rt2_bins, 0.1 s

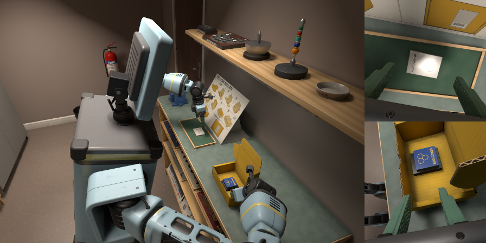R 448 -129 76, 2 63 -78, 100 -3 0, 44. L 470 414 99, 8 -1 -100, -3 -100 0, 97. Base. Camera 79 -664 848, 21 81 -55, 96 -27 -3

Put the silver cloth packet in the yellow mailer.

0 128 128 128 128 128 128 152 128 128 128 128 128 128 31 128 128 128
